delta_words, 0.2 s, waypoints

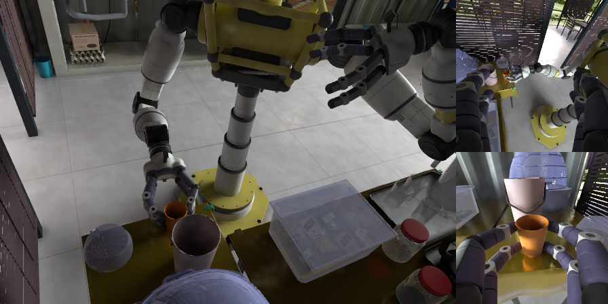R -51 879 628, 33 22 -92, -94 1 -34, 65, tips 29 -44 234, 29 46 234, -29 40 234, -29 -39 234. L 345 394 845, -87 49 0, -8 -15 99, 202, tips 29 117 235, 29 -117 234, -29 -117 234, -29 117 234. Camera 932, 10 67 74, 99 -15 0

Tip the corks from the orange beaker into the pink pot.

R down 1 near 1 tipaway 0 close 14t500507498i500489498m500490498r500511497 L right 0
